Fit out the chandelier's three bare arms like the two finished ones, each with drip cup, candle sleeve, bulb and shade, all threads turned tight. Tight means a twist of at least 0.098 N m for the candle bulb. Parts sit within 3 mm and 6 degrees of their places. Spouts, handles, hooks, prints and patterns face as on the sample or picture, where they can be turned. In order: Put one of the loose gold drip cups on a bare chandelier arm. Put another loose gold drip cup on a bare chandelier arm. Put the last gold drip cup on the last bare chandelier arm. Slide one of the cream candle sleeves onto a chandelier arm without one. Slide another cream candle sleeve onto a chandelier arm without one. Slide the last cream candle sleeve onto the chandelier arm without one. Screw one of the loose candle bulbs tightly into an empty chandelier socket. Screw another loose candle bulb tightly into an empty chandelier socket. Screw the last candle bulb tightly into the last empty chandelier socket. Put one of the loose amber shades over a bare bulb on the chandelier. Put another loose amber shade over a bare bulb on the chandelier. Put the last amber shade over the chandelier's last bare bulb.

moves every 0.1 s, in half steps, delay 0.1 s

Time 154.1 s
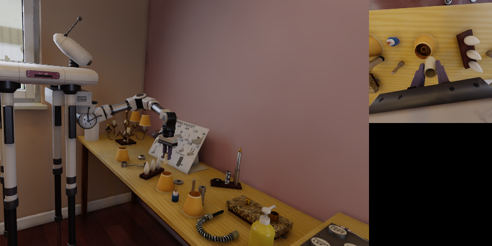C511 R484613583501600500426501567026e433543653

R424492597502500501500e428504596
R424492597
R424492595
R424492597
R424492597
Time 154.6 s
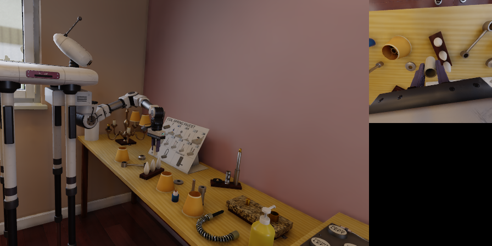C511 R465611607501600501426501567026e414543677

R426492597
R426492595
R426492595
R424492595501500502500e376514545
R424492595
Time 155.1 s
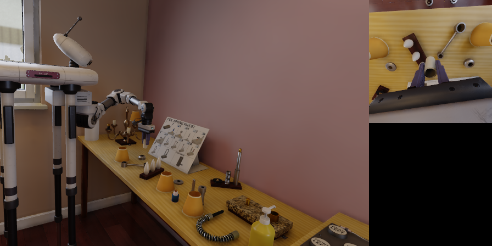C511 R447608631501600500426501567026e386542693

R426490595
R426490595501500502500
R426490595
R426490595
R428490594
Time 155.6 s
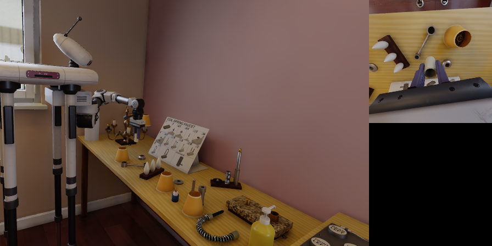C511 R428606654501600500426501567026e352546699

R426490595e380508473
R426490597
R426490595
R428490594501500502500
R428490594
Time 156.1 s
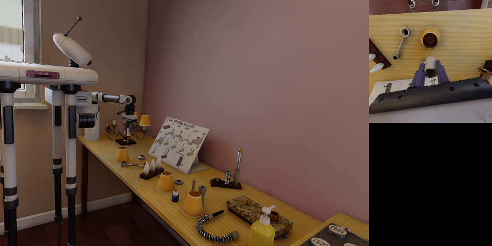C511 R409603678501600500426500567026e322551693

R428490594
R426490595
R426488597
R428488596
R428490596e464500471
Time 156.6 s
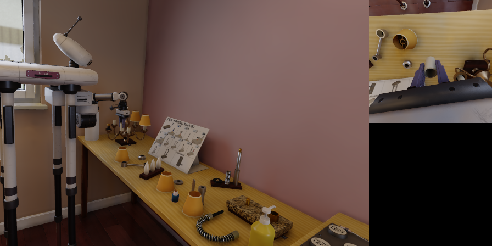C511 R390601702500600500426500567026e304555683

R426490597e469492472
R426488595e477492478
R428488594e486474479
R428490596e491472484
R426488597
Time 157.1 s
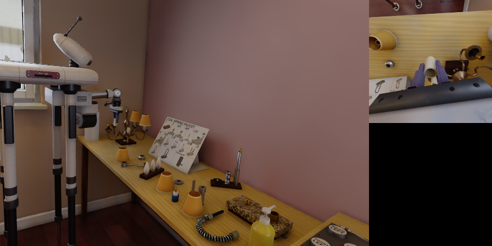C511 R372598726500600500426500567026e297554677

R426488597
R428488596
R434490588
R441492578
R457494559
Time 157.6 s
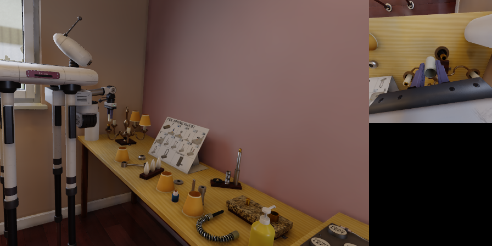C511 R353596749500600500426500567026e299552678

R472494539
R489496520
hold
hold
hold
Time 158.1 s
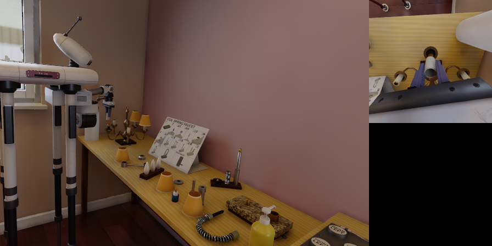C511 R348595756499600500426499567026e301552680

R502508501
R504514505
R506526507
R509532508
R506536505
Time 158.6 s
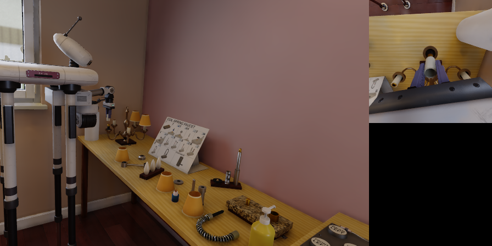C511 R349599757499600500426499567026e302553681

R503532503502500499500
R500528500
R500522500
R500516500
R500512500
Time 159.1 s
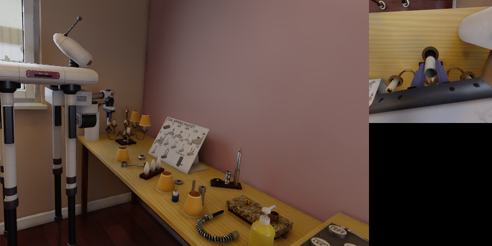C511 R350606757499600501426499567026e301557681

hold
R500502500
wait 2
R500510500
R500524500
R500540500
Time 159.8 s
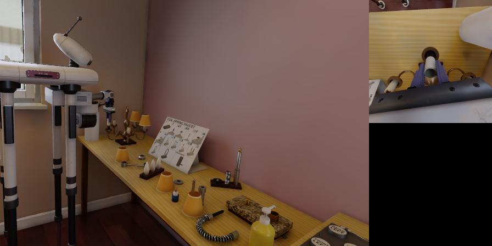C511 R350607757499600501426499567026e301558681

R499550502
R499550502
R500544500
R500530500
R500518500
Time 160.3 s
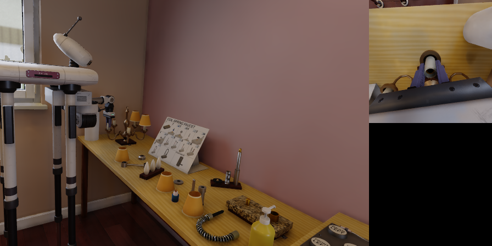C511 R350618757499600501426499567026e300563681

hold
hold
R500506500498500499512
hold
R500506500500500500500
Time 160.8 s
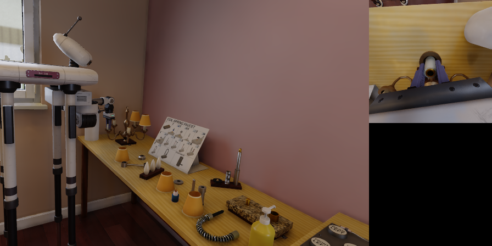C511 R350620757500600501426499567026e300564681

hold
hold
hold
hold
R500488500
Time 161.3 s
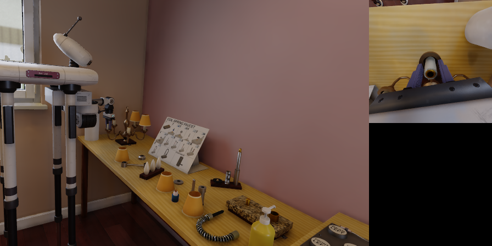C511 R350621757500600501426499567038e299564681

R500470500
R503448495
R511434488500498500506
R525436470500496500500
R540448451498494501500
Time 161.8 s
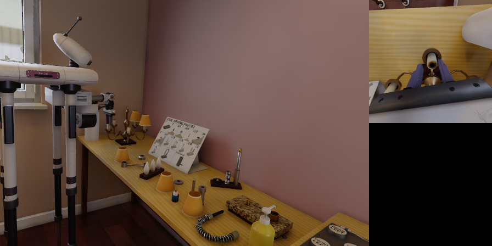C511 R351610756500600501425499567038e300560681

R555474430498494501500
R567492416498492501500
R573506408500490500500e489504491
R572510406500490500500e494502495
R573514408498490499500
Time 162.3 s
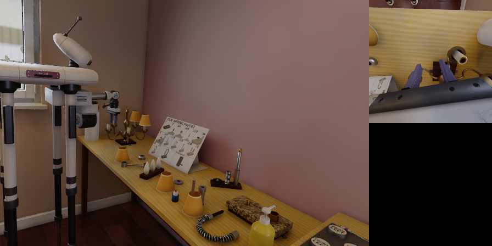C511 R366605737500600501421499561044e298555678

R575516407498490499500
R577516407498492499500
R575516407500492500500
R573516408500490500500
R575516407498490499500
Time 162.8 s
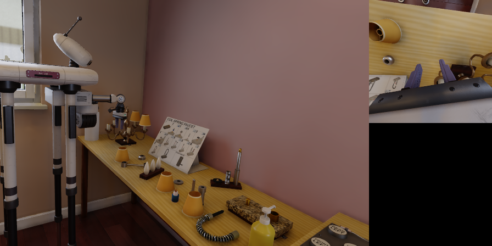C511 R385609714500600501416499555044e300554680

R573514408498490499500
R573514408499490498500e551494533
R573514408500490500500
R575516407500490500500
R574514410498492501500
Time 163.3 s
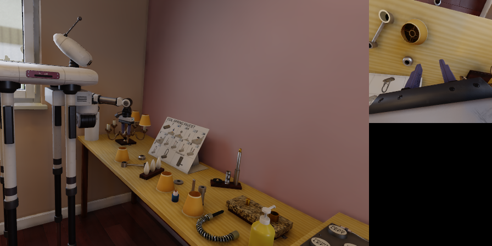C511 R404612691500600501412500547044e311551687

R574514410499492498500
R574514410499490498500
R575514407499490498500e606494534
R575514407498490499500
R573514408498490499500
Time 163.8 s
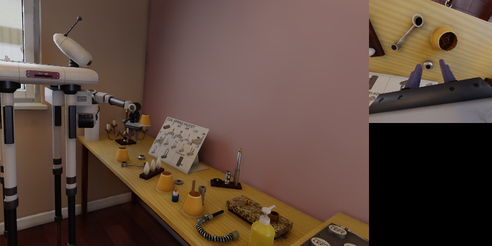C511 R422616668500600501409500540044e334547696

R568514405500490500500
R563512402500490500500
R558512398499490498500
R553514395499490498500
R550514394499492498500e623500479
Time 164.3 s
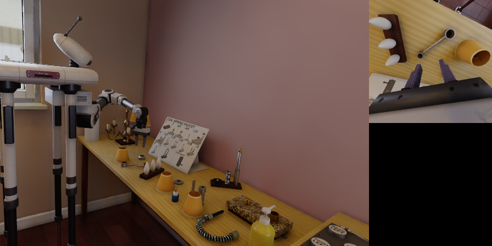C511 R439619643501600500405500532044e365544698

R548512394499492498500
R548512392498490499500
R548512392499490498500
R542514402500490500500
R538516416500492500500
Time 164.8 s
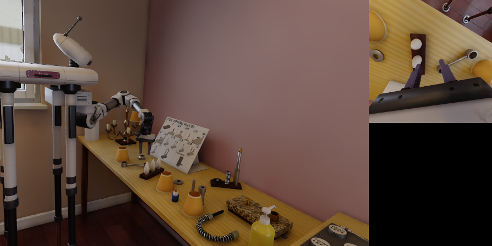C511 R451622616501600500403501525044e396543690

R527514442
R517510464499498498500
R506506486499498498500
R503502495
R500500500
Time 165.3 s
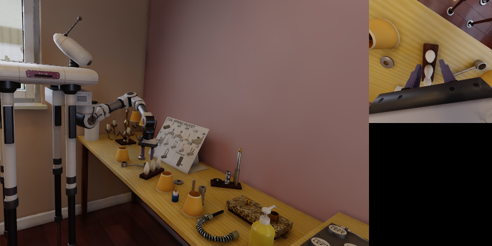C511 R456625605501600501402501521044e411544681

hold
hold
R500510500
R502524499
R502542499e511530503
R502556499e515540502
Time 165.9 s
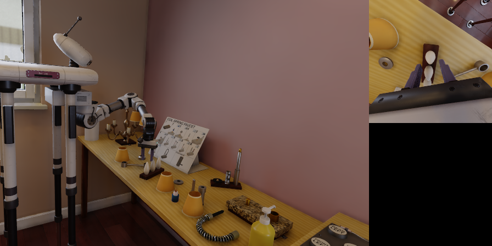C511 R456628605501600500402501521044e411545681

R500566500498500501500e513538502
R500566500e514532498
R501560502e512530499
R500550500
R502534499
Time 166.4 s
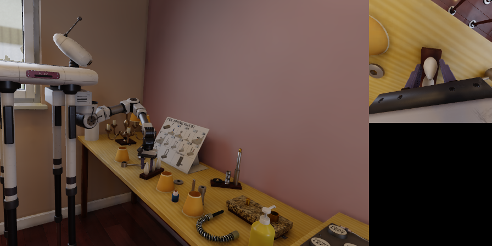C511 R456644605501600500402501521044e415554681

R500520500
R500508500
R500504500
hold
R501500502500500500496
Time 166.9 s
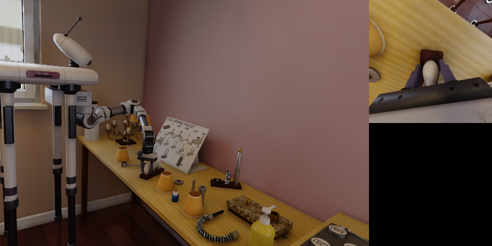C511 R456648605501600500402501521044e416557680

hold
hold
hold
R500500500500500500496
hold
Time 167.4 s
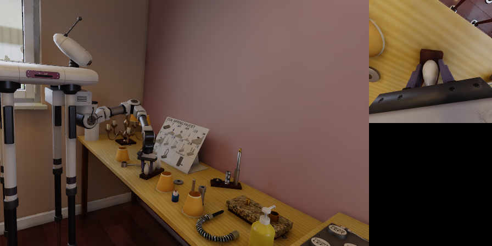C511 R456648605501600500402501521036e416557681

R500500500500500500496
hold
R500500500500500500496
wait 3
R500486500
R500470500
R500442500
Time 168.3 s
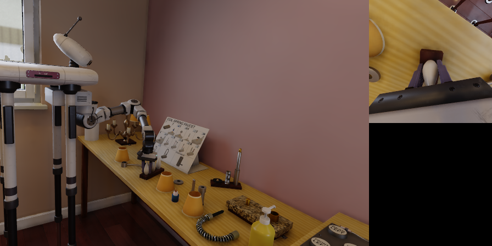C511 R456647605501600500402501521032e416557681

R498420499
R498400501
R494394508500498500500
R486406525500492500500
R476428545501484502500e443486533
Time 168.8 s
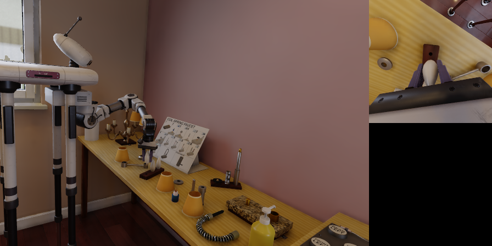C511 R456627606502600500402502521032e410545682

R465452573501476502500e423514552
R456472592501470502500e402516558
R451484604500466500500e384502553
R447486605502464499500e376496545
R448488607502464499500
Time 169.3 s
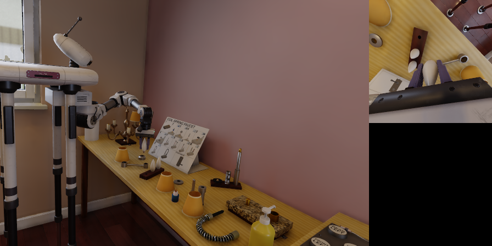C511 R447614624501600500400501500032e389544693

R448488607501466502500
R450488606501466502500
R450486606501464502500
R447486605501464502500
R445486604500464500500
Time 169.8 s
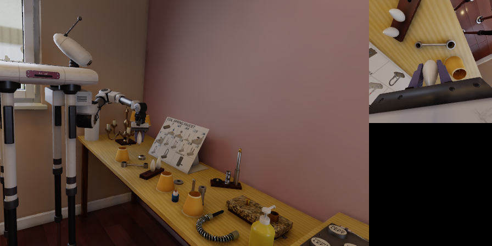C511 R434611651501600500405501470032e357544699

R440486601500466500500e389508484
R435486598502466499500e396512478
R430486595502466501500e398506472
R427488592501464502500
R427486592501464502500
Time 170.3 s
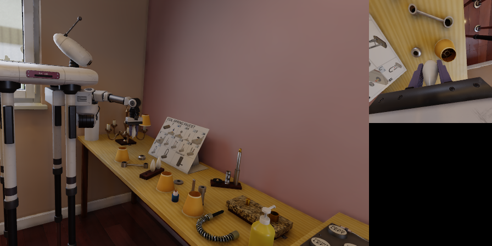C511 R418608676501600501418501442032e329545694

R426486590500464500500
R427486592500464500500
R425486593500466500500
R427486592501466502500e449506469
R427486592502464501500
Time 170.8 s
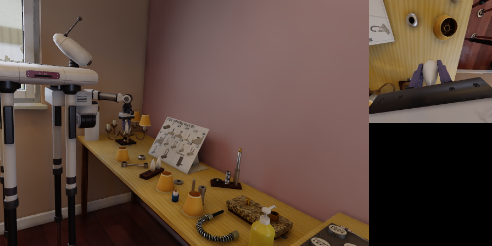C511 R399604699501600500440501420032e310546684

R427486592502464499500
R425484593502464499500
R425484593500466500500
R427484592501466502500
R427486592501466502500
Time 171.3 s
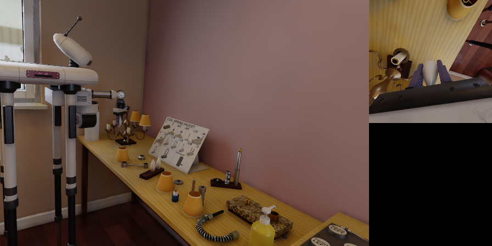C511 R380601722500600501467501406032e301546678

R427486592502464499500
R426484595502464499500e501506504
R427484592502464499500
R434486586500468500500
R441488576501472502500
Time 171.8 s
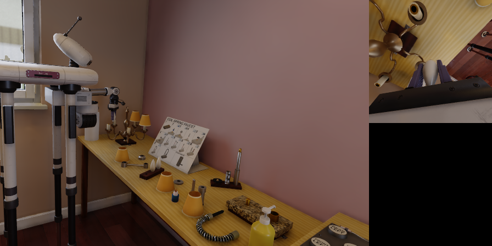C511 R361597745500600500497500400032e301546678

R458492556502480501500
R473494537502486501500
R489498518
hold
R500500500
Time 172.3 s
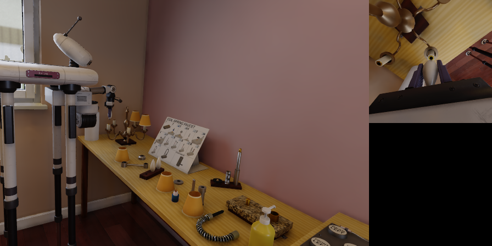C511 R351595758499600501514501401032e304546681

hold
hold
R498504499
R494512495
R490522495
R491528496499500498500
